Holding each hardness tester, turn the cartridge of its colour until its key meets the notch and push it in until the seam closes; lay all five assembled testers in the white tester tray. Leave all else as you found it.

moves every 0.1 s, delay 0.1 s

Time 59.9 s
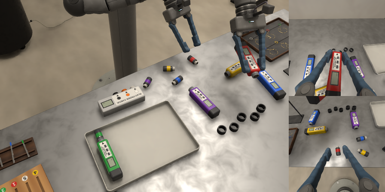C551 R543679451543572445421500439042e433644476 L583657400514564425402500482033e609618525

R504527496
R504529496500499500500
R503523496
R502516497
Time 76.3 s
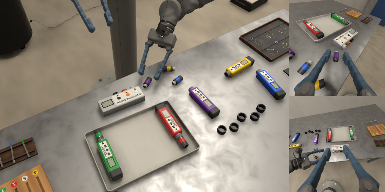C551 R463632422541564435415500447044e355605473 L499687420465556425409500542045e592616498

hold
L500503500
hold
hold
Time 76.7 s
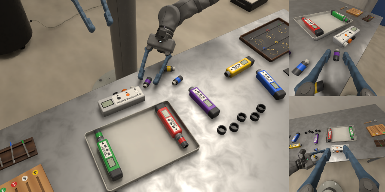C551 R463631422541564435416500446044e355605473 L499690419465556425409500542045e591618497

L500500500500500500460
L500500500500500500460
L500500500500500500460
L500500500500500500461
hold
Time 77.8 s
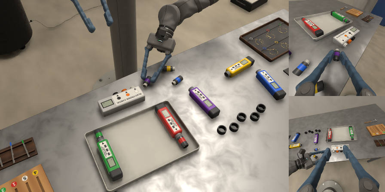C551 R463632422541564435416500447044e355605473 L499686419465556424409500542020e592615497

R520511495 L514455496503494510500
R535520491 L526456494506490518500
R549528488 L535459492507486525500
R559534486 L543461489509483530500
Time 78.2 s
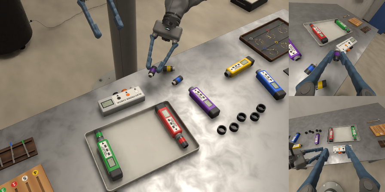C551 R474638420541564436416500446059e365609467 L507671417464554424407480531020e600608504

R564537485 L546462489509481532500
R566538485 L548462488509481533500
R567538485 L548462489509481533500
R567538485 L549462488510481533500
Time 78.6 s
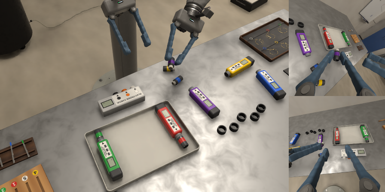C551 R497651414541565436415500447059e388618461 L524658413461548421419442505020e609604518

R567538484 L549462488510480533500
R567538485 L549462488509480534500
R566538485 L548463489509480533500
R565537485 L547464489509481533500
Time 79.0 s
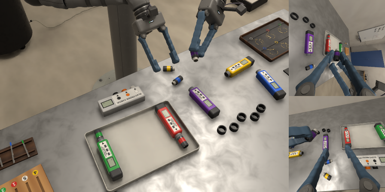C551 R518663409541565436415500447059e405623460 L539646410462543418446418482020e613601526

R562536485 L546465489509482531500
R553530487 L539470490507485526500
R541523491 L530477493506488520500
R524513495 L517486496503493512500
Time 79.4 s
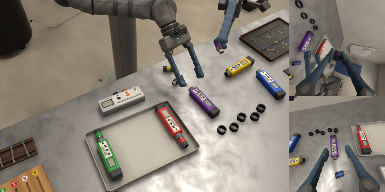C551 R540676404541565435415500447059e433626465 L555633406466538414487407464020e617596535

L508494498
hold
hold
L500500500501500500500
hold
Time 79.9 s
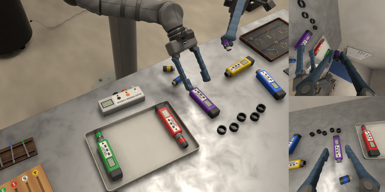C551 R543677403541564435415500447059e436626466 L557632405466537414492407463020e617596535

hold
hold
R501510497496501497500
R503520495492501495500
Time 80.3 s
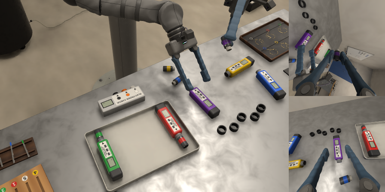C551 R543677403541564435415500447059e436626466 L557632405466538414492408462020e617596535

R504529495492500495500
R504529495
R503523496
R502515497499500499500
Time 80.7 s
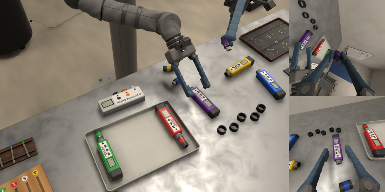C551 R544687401544557430415500447059e438633470 L557632405466538414492408462020e617596535

R501508498
hold
hold
hold
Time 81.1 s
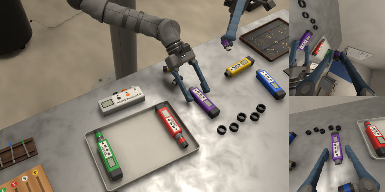C551 R545690400544556430415500447059e439634471 L557632405466538414492408462020e617596535

R500500500500500500460
R500500500500500500460
R500500500500500500460
R500500500500500500460
R500500500500500500465
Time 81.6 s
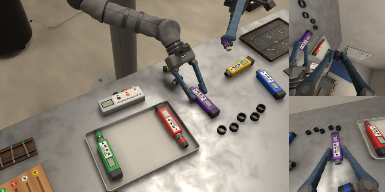C551 R545690400544556430415500447034e439634471 L557632405466538414492408462020e617596535

hold
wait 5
R500486500
R499473499501500499500
R495460496504502495500 L499502500500499499500
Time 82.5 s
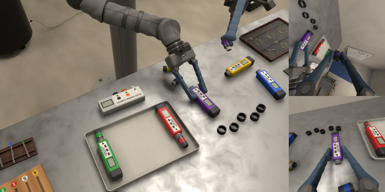C551 R545686400544556430415501447034e437632470 L557632405466538414492408462020e617596535

R490456491509504490500 L497504500500499498500
R485456482518507482500 L492508499501498496500
R482459476525510474500 L487510499502498494500
R484462471530511468500 L479513498502497493500e494505482
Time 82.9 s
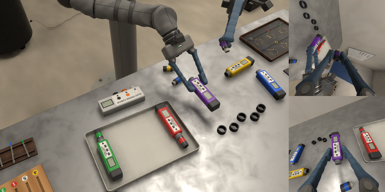C551 R540671395550560437414526457034e429627465 L555634405469540414489409461020e616597533

R489464470531512465500 L472515498502496492500
R496465470532513464500 L462516497502496492500
R502467472531513465500 L457517495502496492500
R506471478527512470500 L459516493502497494500
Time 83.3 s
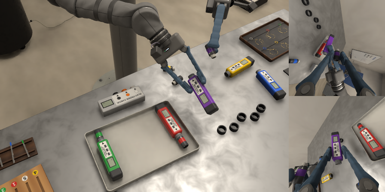C551 R538659385567556451431572489034e424624462 L543640404477545414482411458020e612601523

R507476486521509476500 L466514492501498495500
R505484495513506485500 L478511492501499497500
R501491501507503492500 L490507493
L497503495
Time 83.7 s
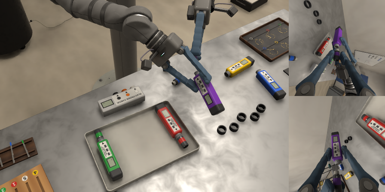C551 R540652382575550456449585510034e426624462 L534644401481547414479412457020e607604514

hold
hold
hold
L501501497499499501500
L502503495
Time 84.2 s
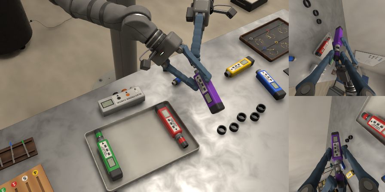C551 R539652382575550456450586511034e425624462 L534644401481547414479412456020e607605513

L502503494499499501500
L502502495
L502502496
L503502495
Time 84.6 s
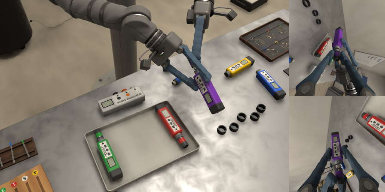C551 R539652382575550456450586511034e425624462 L534645399482546413480412457020e606606513

L503503494
L504502492
L504502493
L504501495500499500500
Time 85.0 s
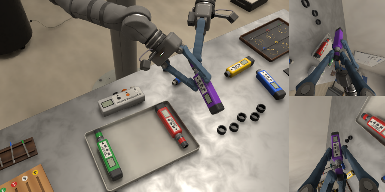C551 R539652381575550456450586511034e425624462 L535646397481546414480412457020e606606512

hold
hold
hold
L504501495498498503500
L504502495497496506500
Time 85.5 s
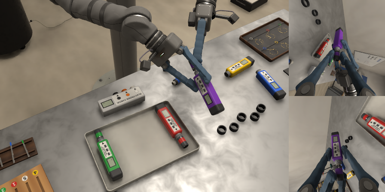C551 R539652381575550456450586511034e426624462 L535646397480546413482411457020e606606512

L504502495496495508500
L504502495496495508500
L504501495496495508500
L504501496496496508500
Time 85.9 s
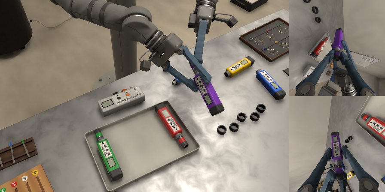C551 R539652381575550456449586511034e426624462 L535646396480541411492409460020e606610514

L504501496497497505500
hold
hold
hold
L505502492501499498500
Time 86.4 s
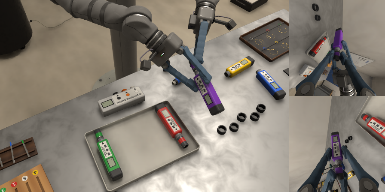C551 R539652381574550456449585511034e426623462 L535647396479537409497407463020e606613515

L506503489501500497500
L508504486501499497500
L509504485
L507504488
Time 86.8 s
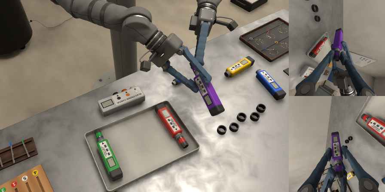C551 R539652380574550455449585511034e426624462 L535647395478539410495408461020e606612514

L508503490
L505500497
L502497504
L500496507
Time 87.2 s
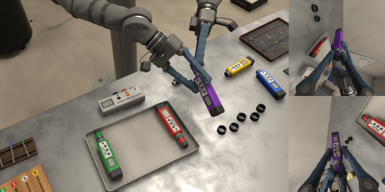C551 R540652381575550456450586511034e426624462 L536647395480539410495408461020e606612514

L498497506500499499500
L498498504
hold
hold
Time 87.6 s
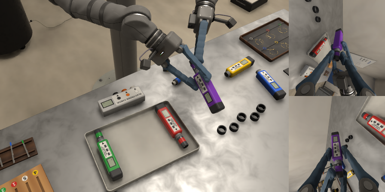C551 R539651382575550456450586511034e425624462 L535646397481539410495408461020e606612515

hold
L499499501500501500524
hold
hold
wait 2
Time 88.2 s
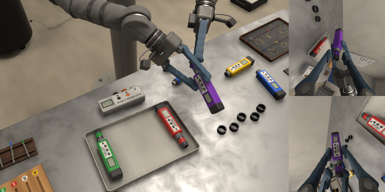C551 R539652382575550456450586511034e425624462 L535646397480539410494408461044e606611515

hold
R499500500 L504498505
R498500499499500501500 L512495513501500499500e509489513
R493503497497499503500 L522497518504500497500e514481519
R484506494494498506500 L531502519508501494500
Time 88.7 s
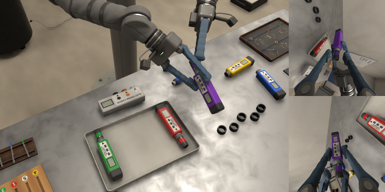C551 R539652382575550456449585510034e425624462 L537645400481540410494408461044e609608518

R473511489491497511500 L540512513514503489500
R462515484487496516500 L547523507520505484500
R454518480484495519500 L553530502523507481500
R449520478482494521500 L557533500524509478500
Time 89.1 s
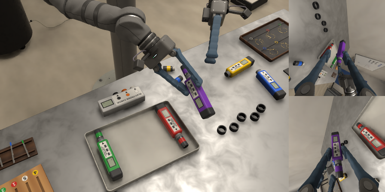C551 R529656378569555452437578498034e418623461 L552651404485557420479419446044e612599522

R447520478482494522500 L560533500523512477500
R446520477482494523500 L562532501522516476500
R446520477481495523500 L565532501522519476500
R447520477481495522500 L566530502521521477500
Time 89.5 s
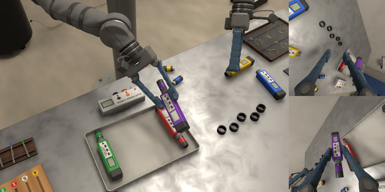C551 R510663370557560444420555477034e408623460 L574662404493580440450445433044e610594517

R448520478482495521500 L566529502520523479500
R450518478483495521500 L566527502520525481500
R453517480484495520500 L563525502519525484500
R456516481485495518500 L560522502519525486500
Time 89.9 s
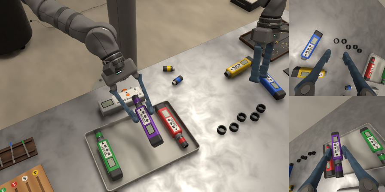C551 R492670362545560433411525463034e400623461 L598672404501593463422478442044e605595508

R463513484487496515500 L551518503516522489500e474508466
R472510488490497512500 L539513502513517492500
R482506493493498508500 L526509502508511494500
R491503497
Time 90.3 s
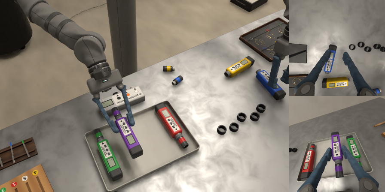C551 R479675356538557427410503456034e395624462 L615679405505598480408497462044e596598498

hold
hold
L501500500
hold
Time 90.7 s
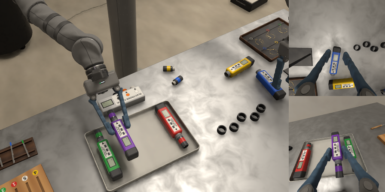C551 R478675356537556426411500455034e395624462 L617679405506598482406499465044e596599497

R501507498 L501505499501500500515
R502519496 L500515498
R503529494 L500525498500500500500
R503532493 L500530498
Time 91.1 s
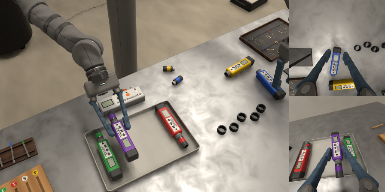C551 R478679355537556426410500455034e398626462 L617682404506598482407500465057e594601495

R502527494 L501527499
R502520496 L500520499
R501512498 L500512499
hold
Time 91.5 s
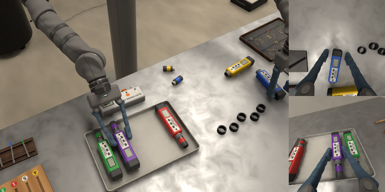C551 R479688353537556426411500455034e403629463 L617691404506598482407500464059e591606494

hold
hold
R500500500500500500510 L500500500500500500460
R500500500500500500508 L501500500500500500460
L500500500500500500460
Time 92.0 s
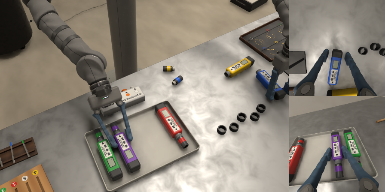C551 R479689353537556426411500455034e404629463 L617692404507598482407500464059e591606493

hold
L500500500500500500460
L500500501500500500466
hold
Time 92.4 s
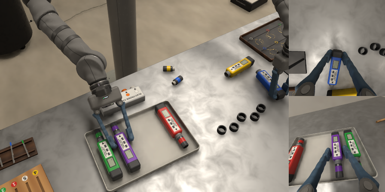C551 R479689353537556426410500455042e404629463 L617692404507598482407500464033e591606493

L500500500
hold
hold
hold
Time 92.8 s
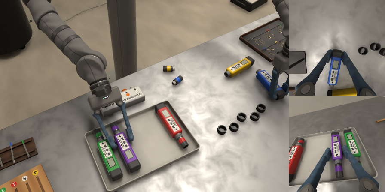C551 R479689353537556426410500455042e404629463 L617692404506598482407500465033e591606494

R499488503 L500487500
R498474506 L499474499500499500500
R499463511498499502500 L492462496497498501500e514477509
R504461516495497504500 L480459491494496503500
R512466522490494507500 L464463483489492506500
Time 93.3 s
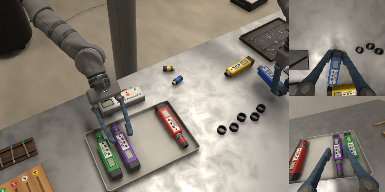C551 R479680355537555425411498455042e396626463 L616683403507598480407498463033e595600497

R519470525486492510500 L450469475484489510500
R526476528483490512500 L438475469481487512500
R530479529482490513500 L433478468479486512500e508493509
R533481530482489512500 L430479467479486512500e504493504
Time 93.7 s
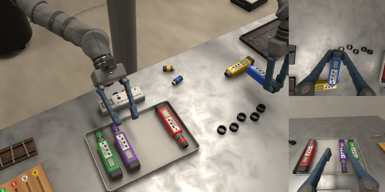C551 R486669365538547420417479448042e393628464 L598672394501592462414481452033e600596501

R534481529482489512500 L429479468479486512500
R536483529482490512500 L429481468480487512500
R537484529483490512500 L428481469480487512500
R537484528483490511500 L429482470480487511500
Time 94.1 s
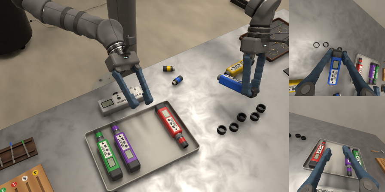C551 R498663375543535416429455445042e396630464 L573665382497580440427457446033e598595499

R538484527484491511500 L429482470480487511500
R537486525485491511500 L432483472481488510500
R536489521486492510500 L438484474483489509500
R529495509489494507500 L452487480487492507500
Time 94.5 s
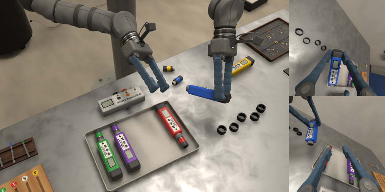C551 R511658384548525416443436449042e402631464 L548659372499564423442437448033e590601491

R523502497493496505500 L467491487491494505500
R515507484 L484496493495497503500
R511510478
R507511478
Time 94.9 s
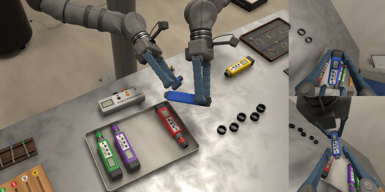C551 R519658383550521416449428452042e409630463 L537656368501556417449429452033e585605488

R504509483500499500500
R502505490
hold
hold
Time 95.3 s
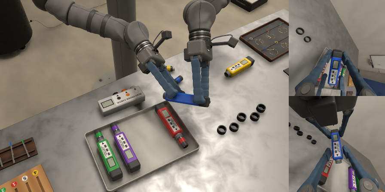C551 R521661377551520416450428452042e412630463 L537656367501555417450428452033e585606488

hold
R500500500500500500460
R500500500500500500460
R500500500500500500460
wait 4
R500500500500500500461
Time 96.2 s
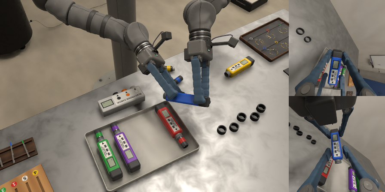C551 R521661377551521417450428452035e412630463 L537656367501555417450428452033e585605488

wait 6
L500500500500500500513
hold
hold
hold
hold
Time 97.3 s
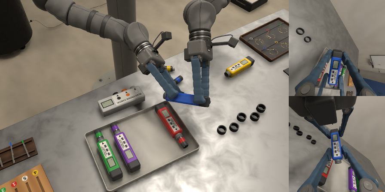C551 R521661377551521417450428451034e412630463 L537656367501555417450428452045e585605488

hold
L500496506
L501490515
L501485526499503498500
